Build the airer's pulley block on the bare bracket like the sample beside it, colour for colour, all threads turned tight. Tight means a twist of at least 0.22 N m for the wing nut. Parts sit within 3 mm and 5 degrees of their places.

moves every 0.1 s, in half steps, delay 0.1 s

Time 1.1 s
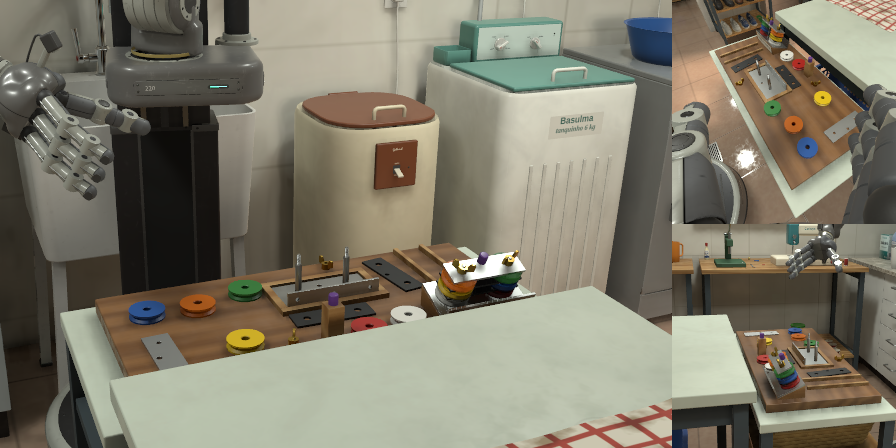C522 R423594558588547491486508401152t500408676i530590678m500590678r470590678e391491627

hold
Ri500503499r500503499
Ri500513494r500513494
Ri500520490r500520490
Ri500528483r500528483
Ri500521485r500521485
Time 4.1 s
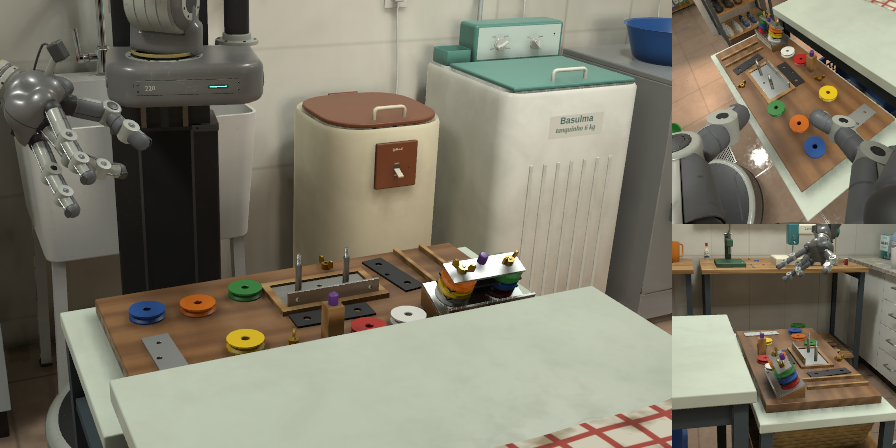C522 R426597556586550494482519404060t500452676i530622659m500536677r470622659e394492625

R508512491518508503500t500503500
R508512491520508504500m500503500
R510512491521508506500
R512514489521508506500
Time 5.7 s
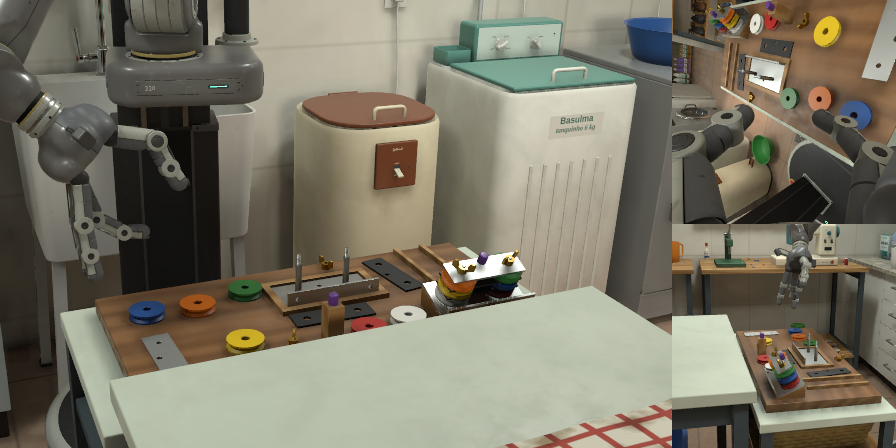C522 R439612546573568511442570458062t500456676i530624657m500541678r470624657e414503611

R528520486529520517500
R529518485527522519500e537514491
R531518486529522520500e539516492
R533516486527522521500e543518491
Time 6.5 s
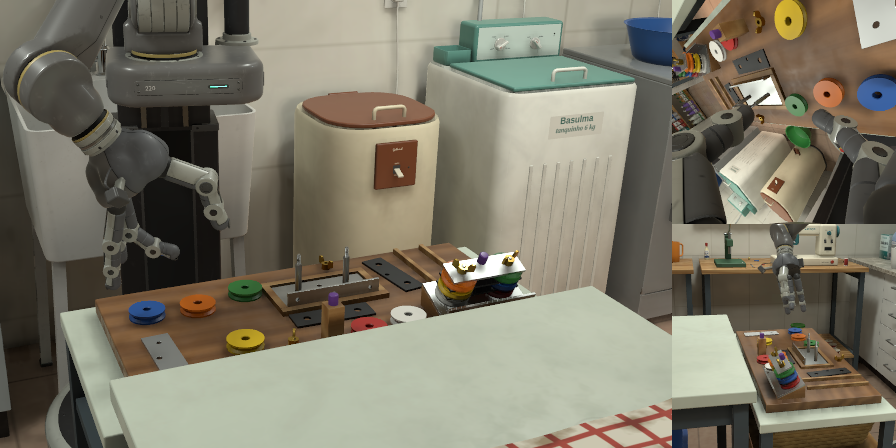C522 R452620540556580521417555511062t500456676i530624657m500541678r470624657e433511606

R542512490520526525500e548518500
R543512491518526524500e545518503
R543510488516528524500e546518504
R545512490514528525500e548518506
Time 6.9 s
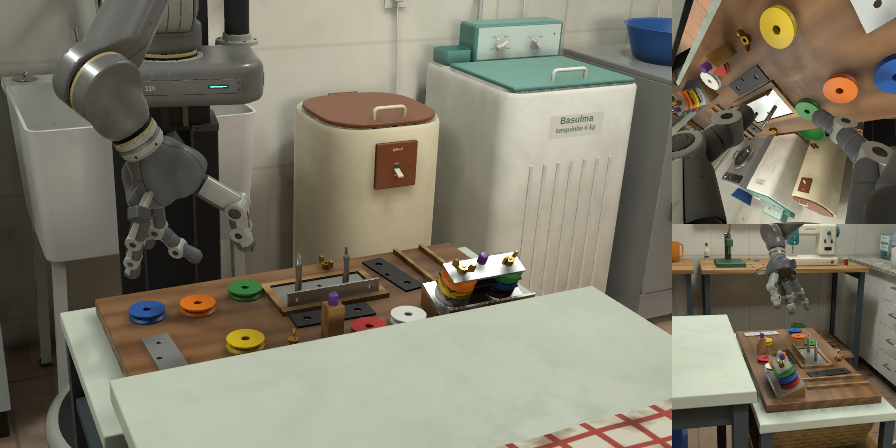C522 R461623537545586524414535536062t500456676i530624657m500541678r470624657e443516607

R547510493514526525500
R549508494511526525500
R550508493508528525500
R551506495507528523500
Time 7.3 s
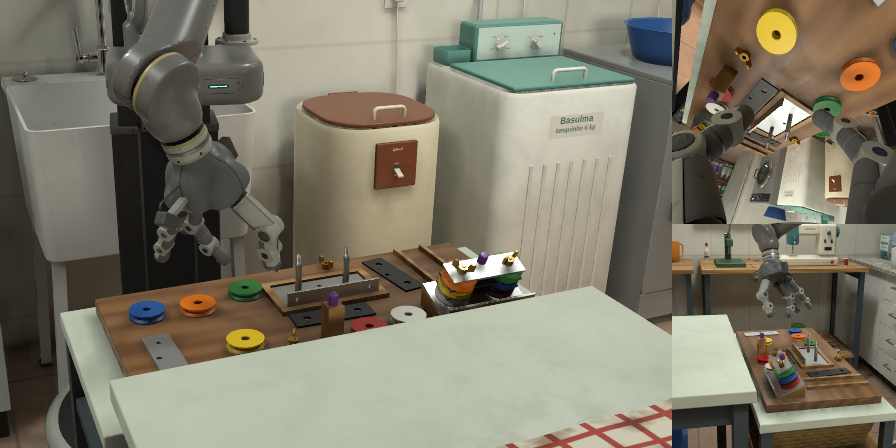C522 R471625536533591524419514556062t500456676i530624657m500541678r470624657e454520608

R551504497506526522500e542518514
R552504499503526521500e540512518
R554504500501526523500e543516518
R554502500500526521500
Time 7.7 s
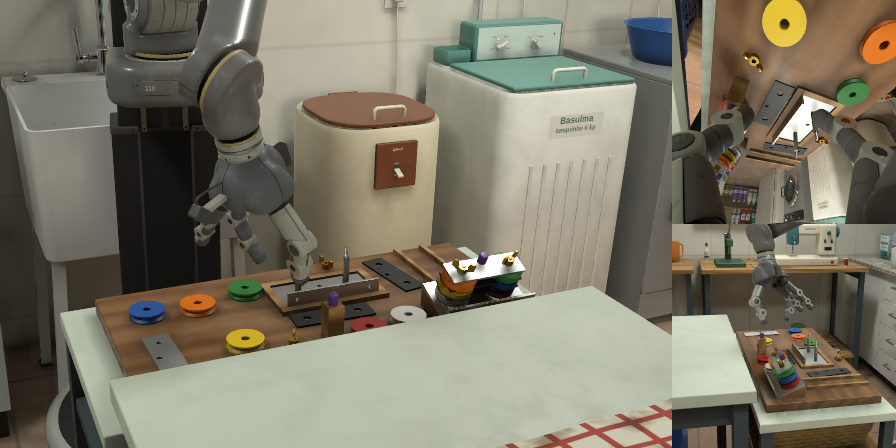C522 R483626535521595523431498572062t500456676i530624657m500541678r470624657e464525611

R554502503499526520500
R552502505497524518500
R553500506496524517500
R552500507495522515500
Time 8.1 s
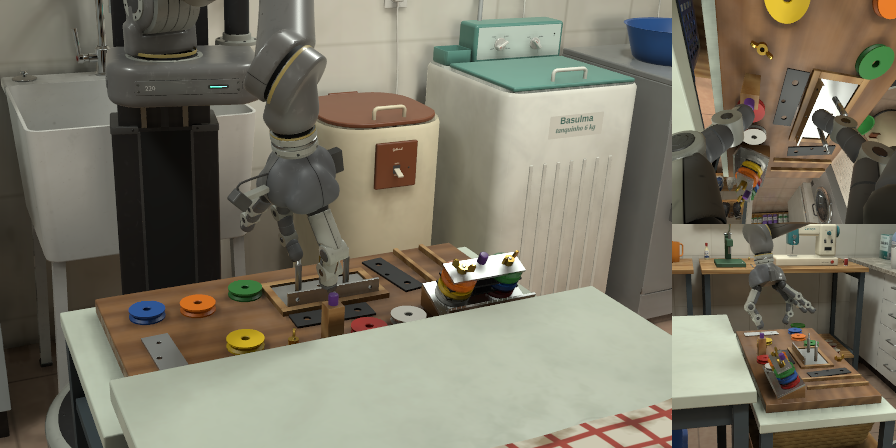C522 R494627536511598519448490585062t500456676i530624657m500541678r470624657e474529616

R550500509495522512500e531512520
R550500509495522512500e527512519
R548500509493520514500e527512519
R547498511492518512500
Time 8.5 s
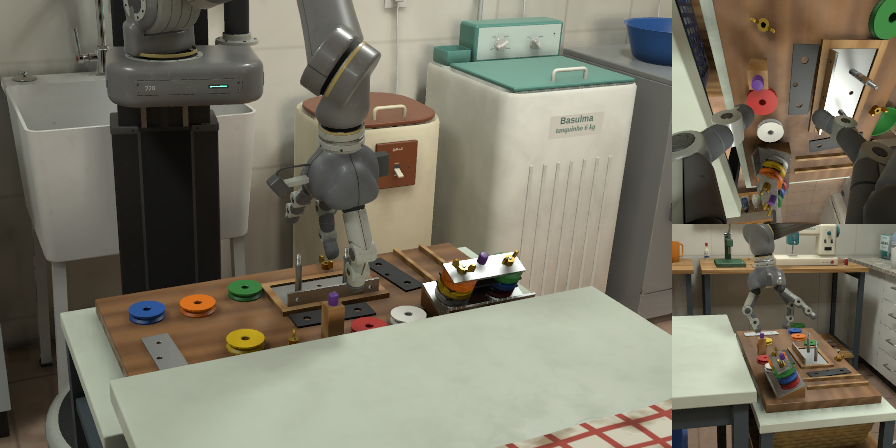C522 R506627537503599514464488593062t500456676i530624657m500541678r470624657e481532620

R545498511492518509500
R543498513494516508500
R540500512494514508500
R539498511493514507500
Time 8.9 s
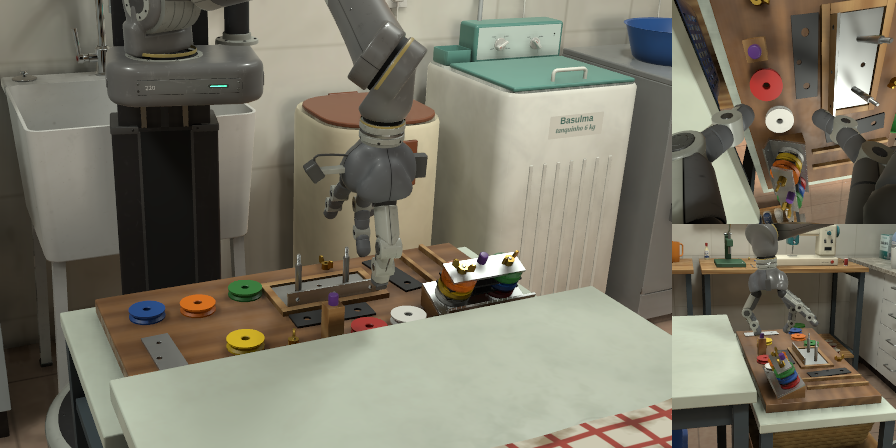C522 R515626540497600508478491597062t500456676i530624657m500541678r470624657e487535625

R536498514493514507500
R532498512494512505500
R531498510496510504500
R526498509496510504500
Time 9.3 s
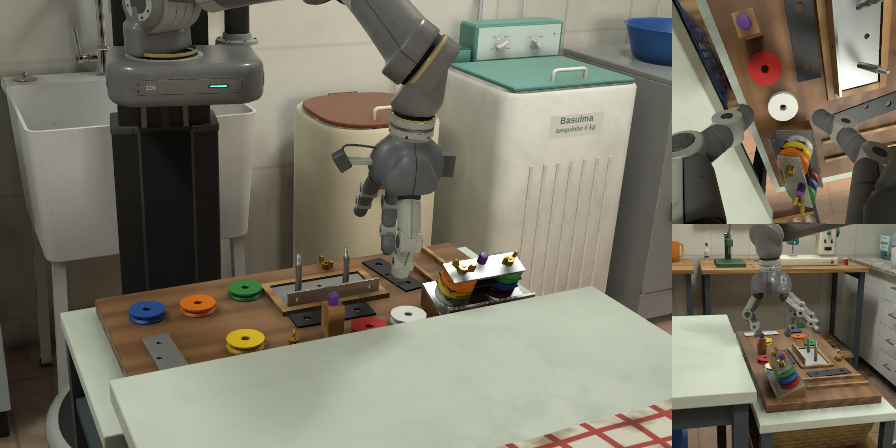C522 R523626543493600504488495599062t500456676i530624657m500541678r470624657e491538629

R522500510496508504500
R519500510494506502500
R517498507496506501500
R512498505497504503500
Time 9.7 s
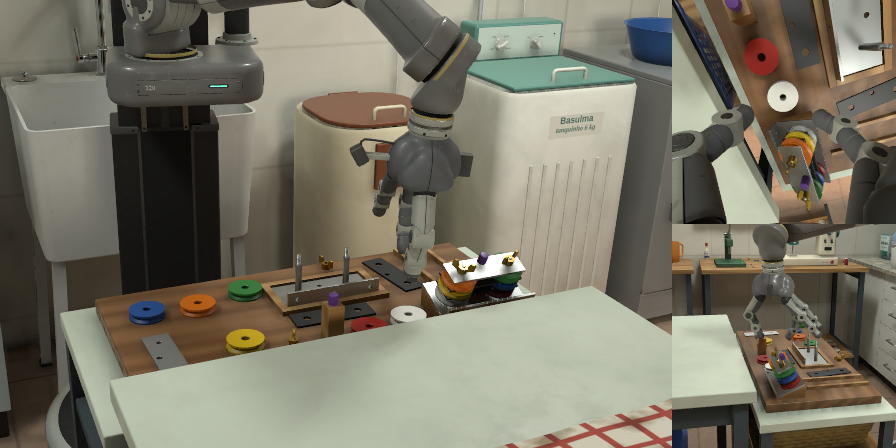C522 R528626545490600501494499600062t500456676i530624657m500541678r470624657e494539632

R508500503499502501500
R507500502
R504498502500502500500
hold
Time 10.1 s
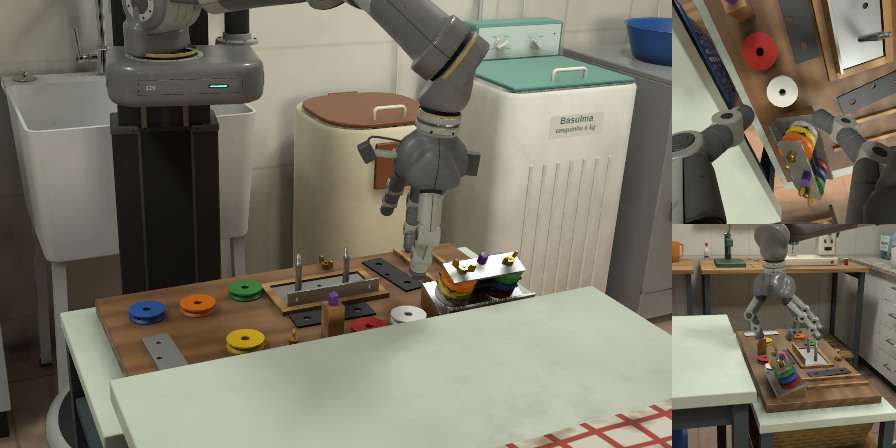C522 R530626545490599500496500600062t500456676i530624657m500541678r470624657e495540633

hold
R499508501499494501500
R499516501498488504500
R500528500500480506500
